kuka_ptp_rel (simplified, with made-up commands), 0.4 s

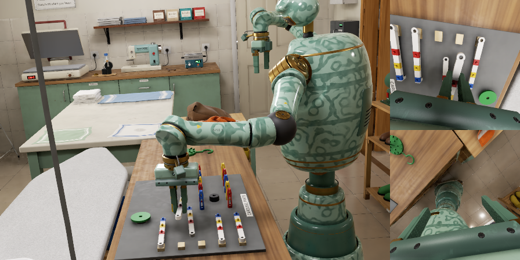R joints 132 45 -92 130 -92 113 -132, 298 -159 329, 0 0 -100, 0 -100 0, 110. L joints 144 116 -122 75 108 -120 -61, 203 726 86, -1 0 -100, 91 41 -1, 13. Torso joints 368. Base. Camera -384 1638 598, 48 -84 -27, -87 -48 -7

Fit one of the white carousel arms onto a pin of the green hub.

R: PTP_REL {A1 0.12, A2 -0.07, A3 0.07, A4 -0.08, A5 0.08, A6 0.10, A7 -0.03}
L: PTP_REL {A1 -3.96, A2 0.56, A3 -0.72, A4 22.48, A5 6.79, A6 -3.86, A7 5.20}
L: GRIP(0.0)
